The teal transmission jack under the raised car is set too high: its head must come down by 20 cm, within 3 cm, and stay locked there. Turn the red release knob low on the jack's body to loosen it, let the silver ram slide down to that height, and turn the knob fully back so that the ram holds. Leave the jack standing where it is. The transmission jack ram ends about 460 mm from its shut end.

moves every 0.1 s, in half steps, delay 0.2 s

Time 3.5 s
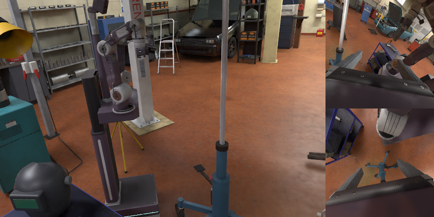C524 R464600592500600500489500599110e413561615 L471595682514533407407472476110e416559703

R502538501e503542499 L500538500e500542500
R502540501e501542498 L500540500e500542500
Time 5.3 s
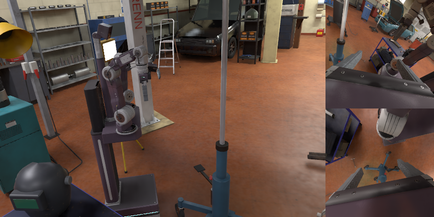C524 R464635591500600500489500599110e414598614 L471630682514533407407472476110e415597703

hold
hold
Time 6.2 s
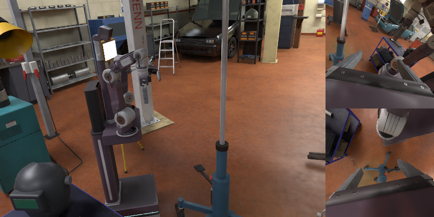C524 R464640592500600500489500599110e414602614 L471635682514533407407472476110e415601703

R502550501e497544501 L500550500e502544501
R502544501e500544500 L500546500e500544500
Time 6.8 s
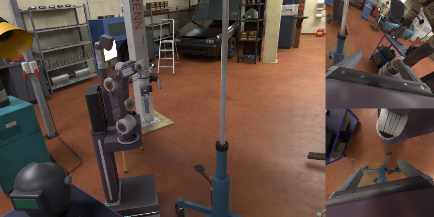C524 R464655591500600500489500599110e413616615 L471650682514533407407472476110e415615703

R500544500e500544500 L500544500e500544500
R500544500e500544500 L503546499e500544500
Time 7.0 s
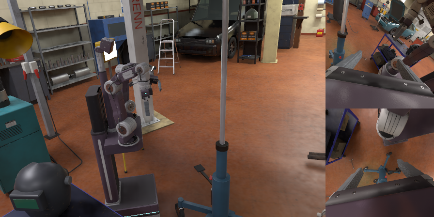C524 R464660592500600500489500599110e413621615 L471655682514533407407472476110e415619703

R500542500e500544500 L503542499e500544500
R502540501e500544500 L500540500e500544500
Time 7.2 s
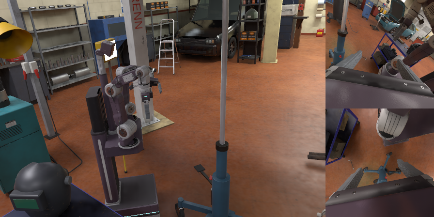C524 R464665591500600500489500599110e413625615 L471660682514533407407472476110e415624703

R502542501e500542500 L500542500e500544500
R500542500e500542500 L500542500e500542500
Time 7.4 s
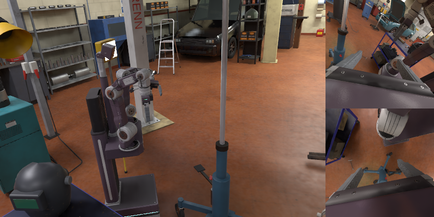C524 R464669592500600500489500599110e413630615 L471664682514533407407472476110e416629703

R500542500e500542500 L500540500e500542500
R500542500e500542500 L500542500e500542500
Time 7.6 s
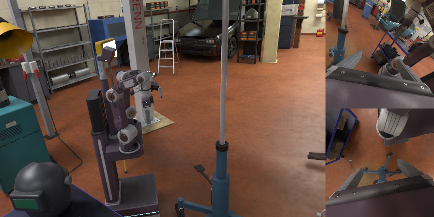C524 R464674592500600500489500599110e413635614 L471669682514533407407472476110e415633703

R500542500e500542500 L500542500e500542500
R500542500e500542500 L500542500e500542500
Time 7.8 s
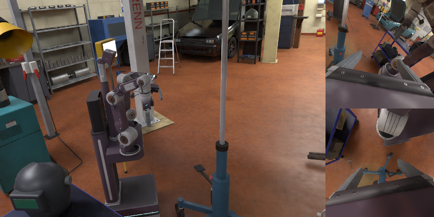C524 R464678592500600500489500599110e413639615 L471673682514533407407472476110e415638703

R500540500e500542500 L500542500e500542500
R500538500e503542499 L500540500e500542500
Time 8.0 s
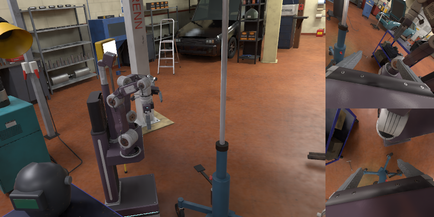C524 R464683592500600500489500599110e413643615 L471678682514533407407472476110e415642703

R500532500e505542498 L500532500e498542499
R500524500e505534498 L502522501e498536499
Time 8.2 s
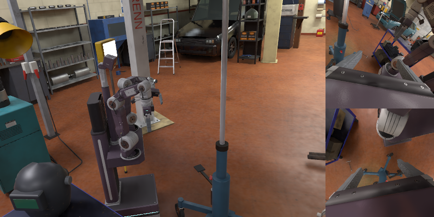C524 R464686592500600500489500599110e413648615 L471681682514533407407472476110e415647703

R500514500e503518499 L502512501e500520500
hold
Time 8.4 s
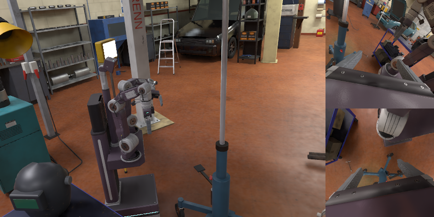C524 R464690592500600500489500599110e414652614 L471685682514533407407472476110e415651703

hold
hold
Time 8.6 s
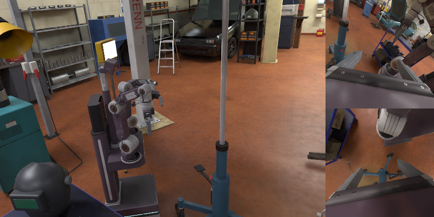C524 R464691592500600500489500599110e414655614 L471686682514533407407472476110e415654703

hold
R508506482493498506487
R514514462488496512475
R520522443481494520500
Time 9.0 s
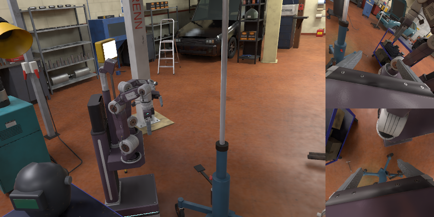C524 R464692592500600500489500599110e414655614 L471686682514533407407472476110e415654703

R524526434475492524488
R528526434474488526500
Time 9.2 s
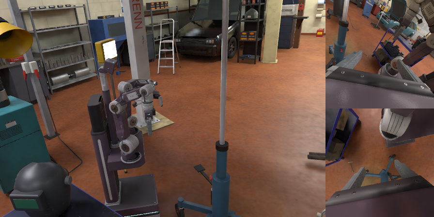C524 R465692589497600497488503599092e417654613 L471686682514533407407472476110e415654703

R530524439474486526487
R533522447475484524500
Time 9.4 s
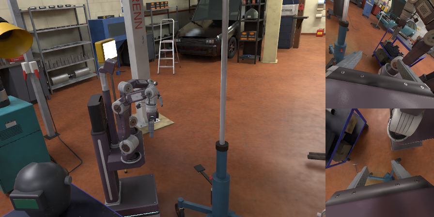C524 R468696581487598487484510598073e422654610 L471686682514533407407472476110e415654703

R537522453475482524500
R539522458476480525500
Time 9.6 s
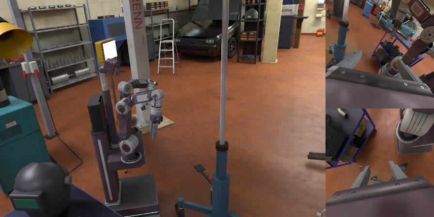C524 R471698574478595478478517596060e428654608 L471686682514533407407472476110e415654703

R543522464477478523500
R547520470478476521500
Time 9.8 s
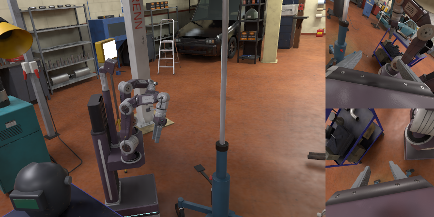C524 R473700571473592471472522594060e434654607 L471686682514533407407472476110e415654703

R547520476478476521500
R549522482480476522500
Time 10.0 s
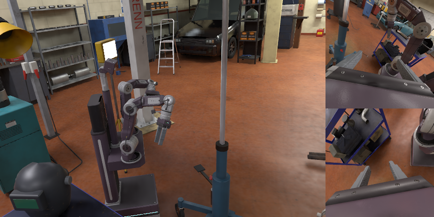C524 R479703565466585459461527588060e440655606 L471686682514533407407472476110e415654703

R551522487480474522500
R553522492481474520500
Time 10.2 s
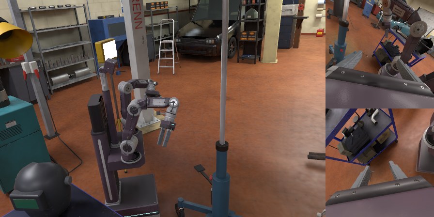C524 R484705563464578450451530582060e446657606 L471686682514533407407472476110e415654703

R555524497481474520500
R556526502482474521500 L498500499
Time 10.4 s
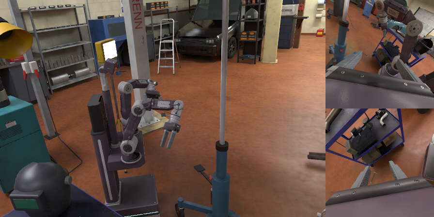C524 R489708561462571441441531575060e452659607 L471686682514533407407472476110e415654703

R556526506482472521500
R555526513483472519500
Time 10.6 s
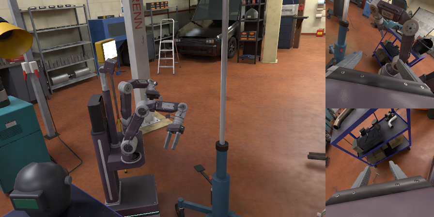C524 R495710561463564433432531567060e457661608 L471686682514533407407472476110e415654703

R558528518483472519500
R557532520483470519500
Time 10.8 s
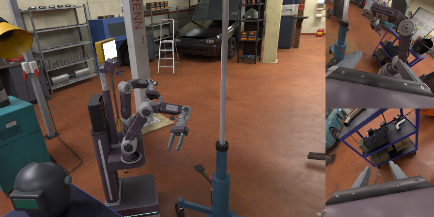C524 R501713561465557425423528558060e463664610 L471687682514533407407472476110e415654703

R555534523483470519500
R556534528484470517500
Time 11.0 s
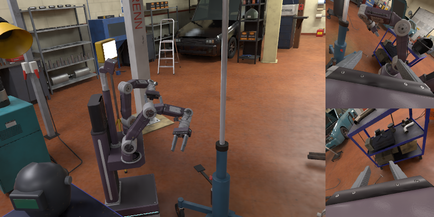C524 R506715563468551420418527551060e467667613 L471687682514533407407472476110e415654703

R556536532484472517500
R553538533483472519500
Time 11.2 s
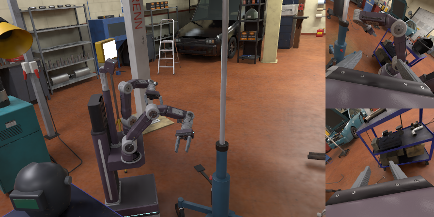C524 R514720565474542413410522537060e471671616 L471687682514533407407472476110e415654703

R552540535483470519500
R549542538484470517500
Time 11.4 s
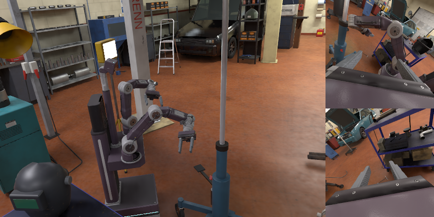C524 R520724569481535408405518526060e475675620 L471687682514533407407472476110e415654703

R547544542484470517500
R547546544483470519500
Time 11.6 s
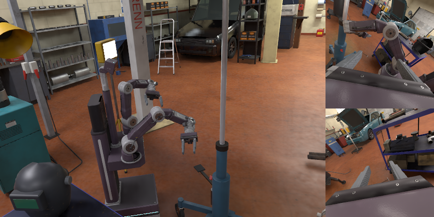C524 R524727572486530405403513518060e479679623 L471687682514533407407472476110e415654703

R544548545483470519500
R541552546484470517500
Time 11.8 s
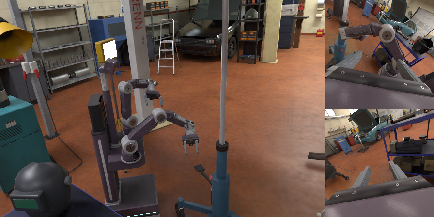C524 R531733577497522402400506504060e481684627 L471687682514533407407472476110e415654703

R540554545484470517500
R538556544484470517500
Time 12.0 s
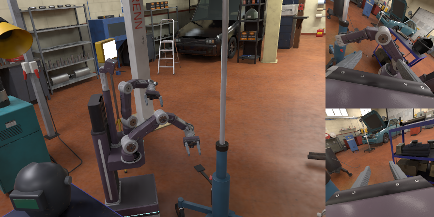C524 R536738582506515401400498493060e483689631 L471687682514533407407472476110e415654703

R535558545483470519500
R533562544483470519500
